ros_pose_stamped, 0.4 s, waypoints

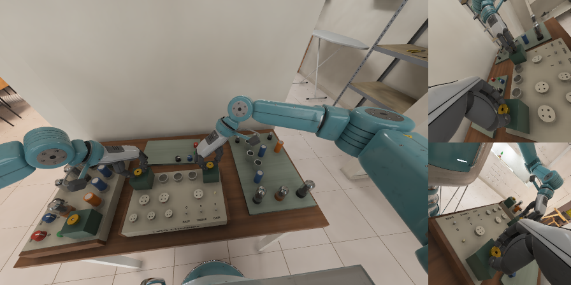R 438 -26 130, 0 -1 -100, -25 97 -1, 18, tips 15 29 124, 21 64 125, 4 61 125. L 436 219 129, 0 0 -100, -64 77 0, 18, tips 15 -30 124, 21 -64 126, 4 -62 125. Base. Head -6 47. Camera 145 -9 551, 68 -7 -73, -11 -99 0
right_pose: {position: {x: 0.4381, y: -0.0258, z: 0.1300}, orientation: {x: 0.128, y: -0.992, z: 0.006, w: 0.001}}
right_gripper: {position: 0.0180}
right_thumb: {thumb_x: 0.0151, thumb_y: 0.0293, thumb_z: 0.1237}
right_index: {index_x: 0.0212, index_y: 0.0637, index_z: 0.1250}
right_middle: {middle_x: 0.0041, middle_y: 0.0609, middle_z: 0.1252}
left_pose: {position: {x: 0.4361, y: 0.2187, z: 0.1293}, orientation: {x: 0.342, y: -0.940, z: -0.001, w: 0.001}}
left_gripper: {position: 0.0177}
left_thumb: {thumb_x: 0.0151, thumb_y: -0.0301, thumb_z: 0.1241}
left_index: {index_x: 0.0212, index_y: -0.0641, index_z: 0.1256}
left_middle: {middle_x: 0.0043, middle_y: -0.0615, middle_z: 0.1250}
base: {forward: 0.0000, left: 0.0000, turn_left: 0.000}
head: {pan: -0.108, tilt: 0.812}

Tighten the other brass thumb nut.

right_pose: {position: {x: 0.4375, y: -0.0261, z: 0.1298}, orientation: {x: -0.214, y: -0.977, z: 0.002, w: 0.000}}
right_gripper: {position: 0.0030}
right_thumb: {thumb_x: 0.0168, thumb_y: 0.0436, thumb_z: 0.1197}
right_index: {index_x: 0.0202, index_y: 0.0527, index_z: 0.1221}
right_middle: {middle_x: 0.0042, middle_y: 0.0554, middle_z: 0.1226}
left_pose: {position: {x: 0.4363, y: 0.2184, z: 0.1294}, orientation: {x: 0.003, y: -1.000, z: -0.001, w: -0.002}}
left_gripper: {position: 0.0030}
left_thumb: {thumb_x: 0.0158, thumb_y: -0.0439, thumb_z: 0.1201}
left_index: {index_x: 0.0202, index_y: -0.0520, index_z: 0.1216}
left_middle: {middle_x: 0.0047, middle_y: -0.0570, middle_z: 0.1233}
base: {forward: -0.0001, left: -0.0002, turn_left: 0.000}
